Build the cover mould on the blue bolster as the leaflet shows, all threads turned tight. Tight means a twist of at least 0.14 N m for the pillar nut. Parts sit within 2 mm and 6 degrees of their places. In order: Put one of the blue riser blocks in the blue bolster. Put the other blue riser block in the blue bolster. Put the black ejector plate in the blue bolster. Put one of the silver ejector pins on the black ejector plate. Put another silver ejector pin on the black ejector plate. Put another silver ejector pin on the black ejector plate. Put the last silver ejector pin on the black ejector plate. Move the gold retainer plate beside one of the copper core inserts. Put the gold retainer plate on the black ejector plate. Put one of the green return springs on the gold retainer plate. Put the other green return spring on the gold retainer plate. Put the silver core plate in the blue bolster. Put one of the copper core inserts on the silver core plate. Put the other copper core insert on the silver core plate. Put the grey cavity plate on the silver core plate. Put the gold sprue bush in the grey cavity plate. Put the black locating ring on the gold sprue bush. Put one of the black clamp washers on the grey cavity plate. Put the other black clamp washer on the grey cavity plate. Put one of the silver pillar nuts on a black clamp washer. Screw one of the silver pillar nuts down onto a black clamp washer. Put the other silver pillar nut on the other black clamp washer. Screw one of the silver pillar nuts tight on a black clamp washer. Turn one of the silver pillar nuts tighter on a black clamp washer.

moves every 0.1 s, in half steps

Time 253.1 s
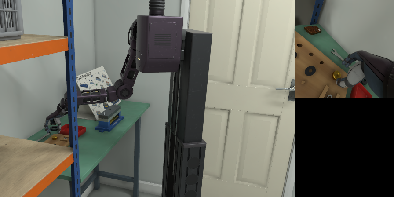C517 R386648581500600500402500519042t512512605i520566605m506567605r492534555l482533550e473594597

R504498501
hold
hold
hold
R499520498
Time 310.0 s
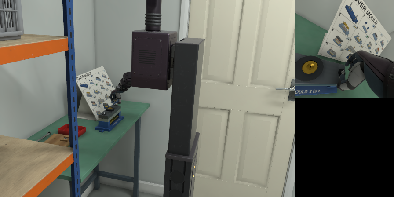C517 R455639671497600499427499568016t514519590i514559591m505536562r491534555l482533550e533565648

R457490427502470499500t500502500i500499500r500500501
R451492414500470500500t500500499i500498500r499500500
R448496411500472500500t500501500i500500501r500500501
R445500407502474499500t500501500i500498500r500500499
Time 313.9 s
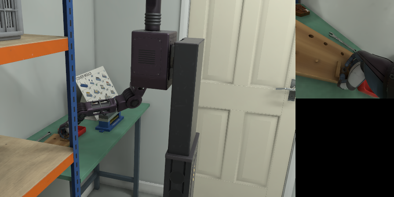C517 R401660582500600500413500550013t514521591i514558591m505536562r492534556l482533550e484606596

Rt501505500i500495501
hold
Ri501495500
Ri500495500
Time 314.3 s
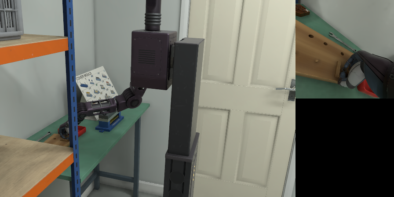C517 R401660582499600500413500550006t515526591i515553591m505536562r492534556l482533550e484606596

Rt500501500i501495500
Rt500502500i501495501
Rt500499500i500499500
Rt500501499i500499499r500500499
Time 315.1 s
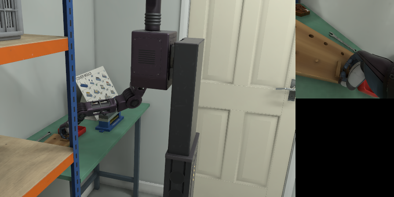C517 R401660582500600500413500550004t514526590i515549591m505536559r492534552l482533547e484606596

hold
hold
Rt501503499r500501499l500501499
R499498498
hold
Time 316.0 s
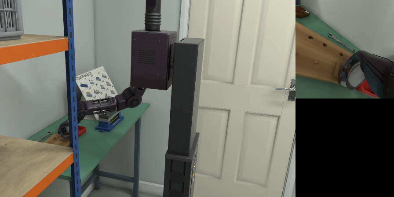C517 R401658583500600500413500550003t515527590i515549591m505536557r492534551l482534546e484605598

R531468535502494499500
R549466555500492500500
R563466569500490500500
R567466577500488500500
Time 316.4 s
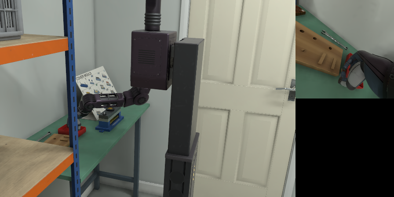C517 R411651594500600500411499545003t515527590i515549591m505536557r492534551l482534546e495605610

R567468575500488500500e568466587
R567468575499490498500
R567468577499490498500
R565468575500490500500
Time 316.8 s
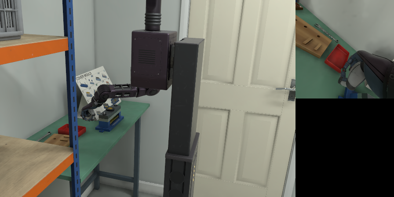C517 R426644611500600500407500537003t515527590i515549591m505536557r492534551l482534546e511596628

R567468575500490500500
R563472569500490500500
R555478563500490500500
R543492550499492498500
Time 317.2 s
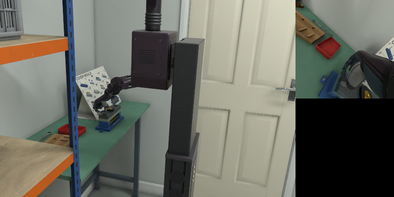C517 R440638627499600500405499530003t515527590i515549591m505536557r492534551l482534546e525579642

R528504532
R513506515500498500500
hold
R500500500502500499500
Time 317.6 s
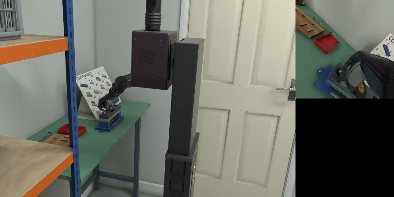C517 R444638631500600500404500528003t515527590i515549591m505536557r492534551l482534546e528574645

hold
hold
hold
hold
R497502497499460498500
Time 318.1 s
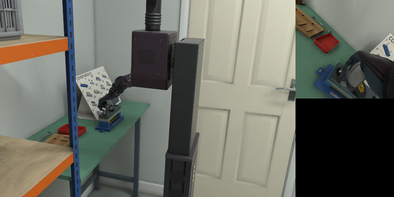C517 R444638631500600500404500528003t515527590i515549591m505536557r492534551l482534546e528574645

R497502497499422498500
R498498501500418500500
R499498502498430501500
R498498501498436501500
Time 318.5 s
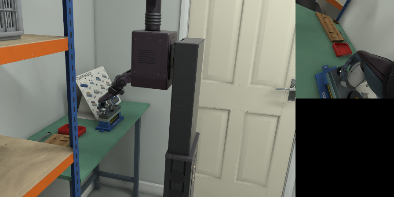C517 R444639632501600500406501467003t515527590i515549591m505536557r492534551l482534546e522563651

R498498501501438502500
R499498498500430500500
R498498494500422500500e465518495
R496496495498414501500
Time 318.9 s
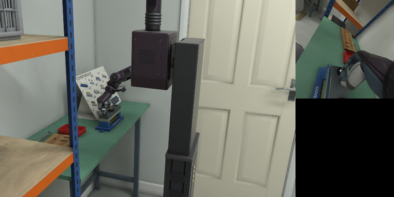C517 R443639632500600501436501423003t515527590i515549591m505536557r492534551l482534546e516563652

R496498495500400500500
R498498494500408500500e435526485
R499498496500450500500
hold
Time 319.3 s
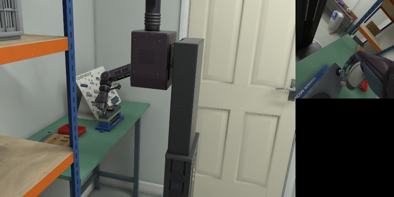C517 R443638631500600500482500402003t515527590i515549591m505536557r492534551l482534546e504568649

hold
hold
R501502496500500500500
R500504494498500499500
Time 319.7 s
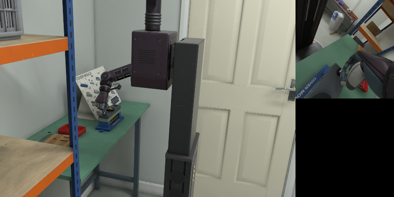C517 R443639631500600500482500402003t515527590i515549591m505536557r492534551l482534546e504568649

R498504494
R499506496500500500500
R502510499
R502512499
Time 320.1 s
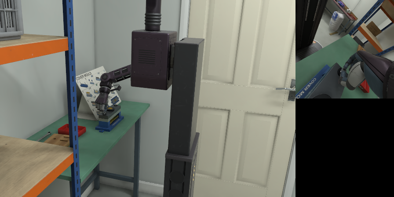C517 R443641631500600499482499402003t515527590i515549591m505536557r492534551l482534546e504570648

R499508498
hold
hold
R499500498500544500500t500504499i501496498
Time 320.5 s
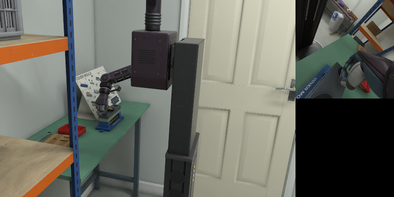C517 R443641630500600499478499402003t515527590i515549591m505536557r492534551l482534546e503570648

R502500499502590499500t500507498i501493497m500501499r500501499
R504498501500598500500t501509497i502492496m500500498r500500498l500500499
R504500501500590500500m500500497r500500498l500501498e544460517
R502500499502580499500i501491495r500500498
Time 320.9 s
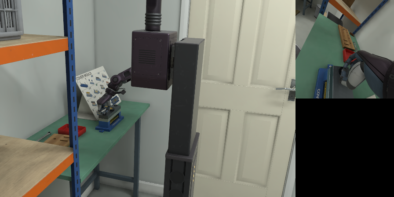C517 R443642631501600500420500440002t514528590i517549591m505537555r492535549l482535544e515564652

R503500497500568500500t502507497m500501498
R503500495498560501500i501491495r499501499l500500499e528504496
R503500495500558500500e537528485
R503500495502566499500
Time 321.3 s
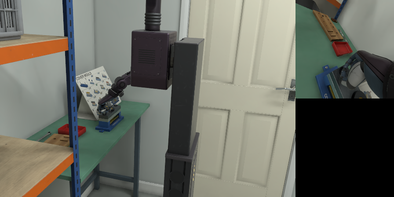C517 R443642631501600498402500482002t514528590i515549591m505538553r491536548l481535543e521564651

R503500497502578499500
R503498497502586499500
R503498497502596499500
R504498499504592499500t502504498i501494497
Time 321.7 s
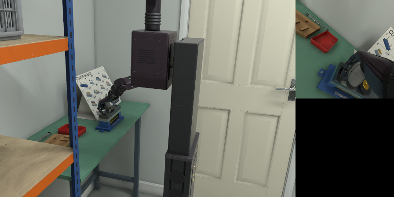C517 R443641630500600497408501538002t514528590i515549592m505538553r491536548l481535543e527578643

R505500503504550501500t500501500i500498499
R506500507504496501500t499498500i500501500
R506502507504442499500t498495500i499504499
R505502503504410499500t498494501i499505499
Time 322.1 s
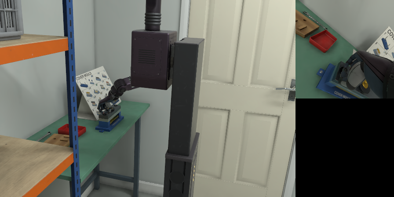C517 R444642631500600500405500532007t514526590i515553592m505538553r491536548l481535543e528579642

R502500501502408499500t499495500
R500500500499416498500t500499500
R498500501500426500500
R497498503501436502500
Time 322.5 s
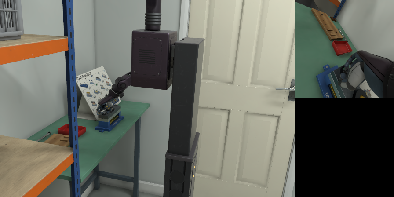C517 R444642631500600500404500473010t513524590i514555591m505538553r491536548l481535543e522564651

R499498504502442499500i500501500m500499502r500500501l500500501
R499498502502442499500t501499500m500500505r500498503l500500503
R499500498500432500500m500500505l500499502
R498498494498418501500m500500504r500498503l500499502
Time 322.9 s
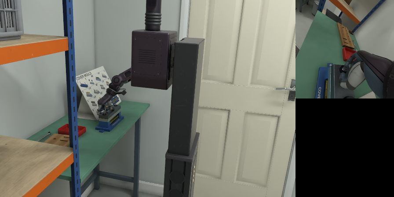C517 R444642632500600501428501431011t514523590i514556591m505537558r491534551l481534545e516563652

R496498493498406501500t500505500m500499505r500500505l501498505
R496498495500398500500t500505500
R498498494500410500500
R499498496500450500500
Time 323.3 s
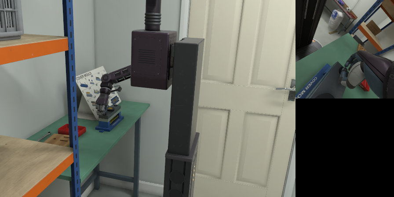C517 R443642631499600500481500402006t514527590i514556591m505536562r491534555l482532550e504570648

Rt500496500
Rt500499499i500497499m500500499
Rt501503498i501494498m500500498r500500498l501500498
Rt501507497i502492497m500500497
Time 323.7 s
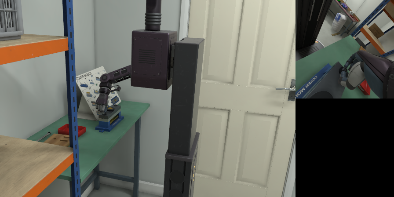C517 R443642631499600500488500401006t515527589i515553590m505536561r491534555l482532550e503570648

Rt500501501i500498501m500500501r500500501l500500501
R501500498502514499500t500499501i500501501l500500501e508488508
R502500499502552499500t500501500i500498500m500501500r500501500l500501500
R501500502500582500500t500503498i500497498m500500497r500500497l501500498
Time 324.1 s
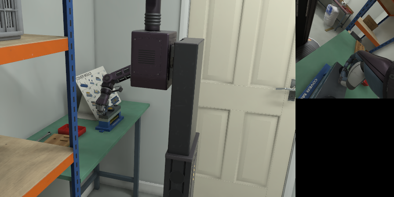C517 R443642631500600501471501404004t515527590i515552591m505536562r491534555l482533549e506568649

R502498501500594500500l501500498
R502498501500590500500t500503498i500496498m500500497r500500498l501500498
R502498499501576502500i501496498m500500497r500500498l500500498
R500498500501564502500t501504499i501495498r500500498l500500498
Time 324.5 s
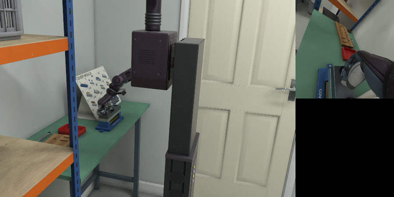C517 R444642631501600501416501446002t515529588i515551590m505536557r491534552l482533546e516562652

R500498500501560502500i501494498m500500497r500500498l500500498e525496499
R501498498498558501500t501505499i501492498r500500498e535520490
R501498498498560501500t500506498i501492497m500500498r500501498l500501498
R502500499500564500500i501493497m500501498r500501498
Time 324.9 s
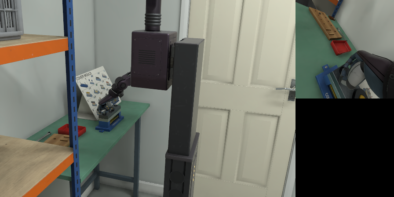C517 R444642631501600499402500482001t515530589i515551591m506537554r492534549l482533545e522565651

R502500499502576501500i502492496r500501498e536560465
R502500499502590501500l500501499
R502498501502596501500i501492496r500501499
R502498499502588499500t501504498i500494497
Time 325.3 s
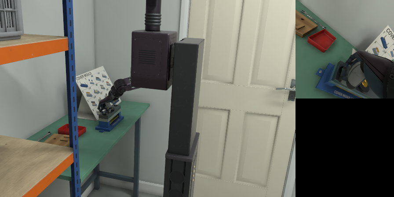C517 R444642631500600500414500551002t515530589i515551591m505538553r492535548l482535543e528580641

R502500499500552500500t500502499i500498499
R500500500500502500500t500499500i501501500r500499500l500499501
R500500500500450500500t499497500i500503500
R499502498500410500500t499496500i500504500
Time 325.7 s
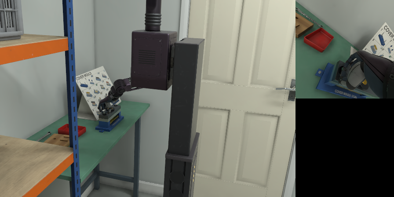C517 R444642631500600500409500541005t514528589i515553591m505538553r492534548l482534544e528583639

R499502496500400500500
R497498497498404501500t500498500
R498496499498416501500
R499496502501432502500m500500501r500500501
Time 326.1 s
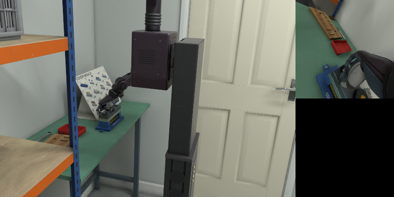C517 R444642631501600500402501482009t514525589i515555591m505538553r492534548l482534544e523566650

R499498502501440502500t500499501m500499504r500500503l500500501
R499498502500440500500t500498501i499500500m500500505l501499504
R498498501500432500500m500500505r500499505
R496498495498422501500m500500505e465518493
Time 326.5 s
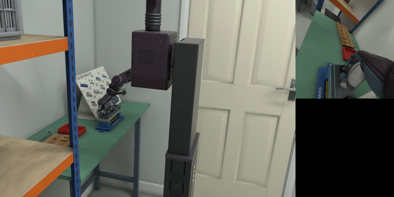C517 R444642632500600500426501433010t514523590i515556591m505537559r492534552l482533547e517563652

R496496493498414501500t501505500m500500504r500500504l500500503
R496496495500402500500m500500503
R499498496500410500500t500504500
R499498498500450500500t499500500
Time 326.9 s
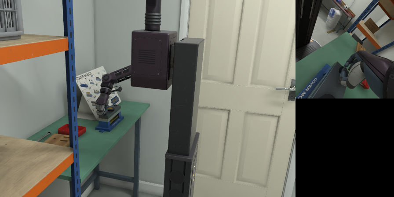C517 R443642631500600499476499403006t515527591i514556591m505537562r492534555l482533550e505569649

Rt500499499i500498499
Rt501502498i501495498m500500498r500500498l500500498
Rt501506497i501492497m500500497l501500498
Rt501506497i501493497r500500497l501500498
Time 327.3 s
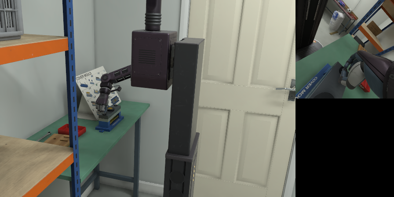C517 R443642631500600500483500402003t515529589i515552590m506537560r492534554l482533548e504570648

R499500498500516500500t501506498i501494498m500500497l501501498
R500502500500558500500r500500498
R502500499502590499500t500506498i501494498m500500497r500500498l500500498
R502500501502594499500r500500498l500500498
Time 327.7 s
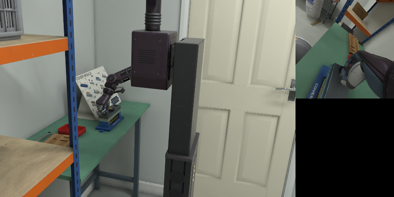C517 R443642631501600500440501420002t515529589i515552591m506537557r492534551l482533546e511567650

R502502501500588500500i501493497m500500497r500500498
R502502501501578502500
R502500499501564502500t500506497m500500498r500500498l500501498
R501500498500558500500
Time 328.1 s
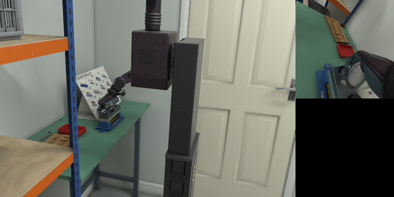C517 R444642631500600500407500463002t515530589i515552591m506537554r492534549l482534544e518561652

R501500498498558501500e532526487
R503502497500566500500m500501499r499501499l500501499
R503502497500580500500
R501500498500592500500
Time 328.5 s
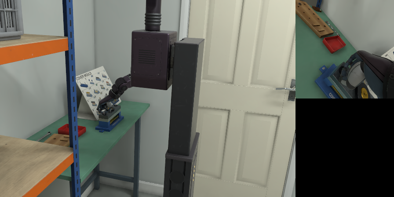C517 R444642631500600500400500507003t515530589i515552591m506538553r491535548l482535543e526570648

R502500499500600500500
R502500499502586501500t500503499i501495498
R502500499502538499500t500501500i500499500
R500502500500482500500t500498500i500502500
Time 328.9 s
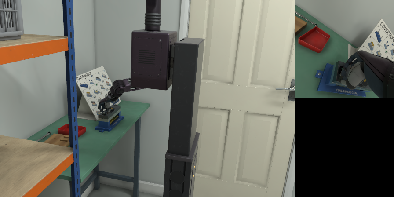C517 R444642631500600500417500556003t515529590i515552591m506538553r491535548l482535543e527584638

R500502500500432500500t500496500i500504500
R499502498499406498500
R499500496499410498500
R497498497498418501500m500500501r500500501l500500501
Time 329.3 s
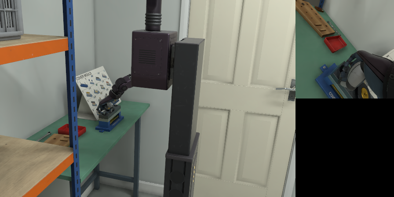C517 R444642631501600500400501497008t515526589i515556591m506538553r491535548l482535543e525570648

R498496499498426501500i500499500
R499496502501436502500
R499498502501442502500t499499500m500499504r500499502l501498502
R498498501500442500500t499498501i499501501m500499506r501498503l500499502
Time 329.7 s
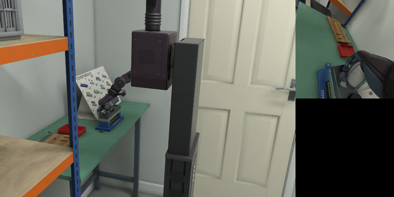C517 R444642632500600501413501451009t515525589i515555591m506537556r491534550l482534545e518562652

R497498497500430500500i499501500
R496498495498416501500r500500502l500500501
R496498493498404501500t500504500i500495500m500500503r500501505l501499505
R496498495500398500500e431526484
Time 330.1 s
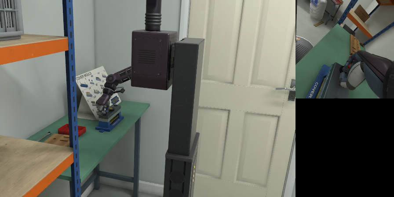C517 R443642631500600500460500408007t514526590i515553592m506537561r492533554l482533548e510567650

R499498496500416500500t500504500
R499498498500458500500i500495500
R501498498i500500499
Rt500499499i500497498r500500499l500500499
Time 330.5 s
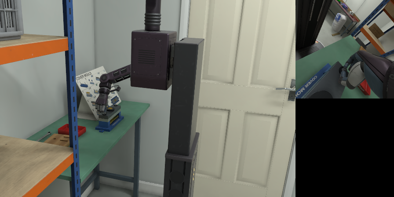C517 R443642631500600500488500401004t514528591i515551592m506537562r492534556l482533550e502569648

Rt501503498i501494497m500500498r500500497l500500498
R499500498500522500500t501506497i502492496m500500497
R500500500502560499500r500500497l501500498
R502500501502586499500t501507497i501492497m500500497l501500498
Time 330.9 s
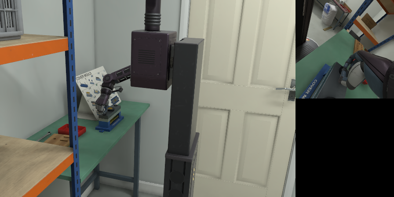C517 R443642631500600501459501409002t514528589i516549591m506537559r492534552l483533548e506568649

R504500501501594502500r499500498
R502498501501586502500m500500497r499500498l500500498
R502500501500572500500r500500498l500500498
R502500501500560500500
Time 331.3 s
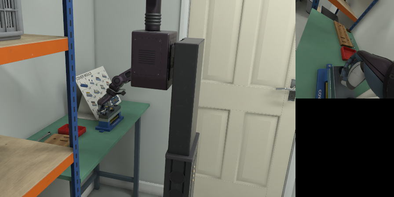C517 R443642631501600501415501447002t515529589i515550592m506537556r492534550l482533545e516562652

R504500499500558500500i502491496m500500498r500501498l500500498e525496499
R503500497498558501500e537520490
R504500499499560502500
R504500499501564502500m500501498r500501499l500501499
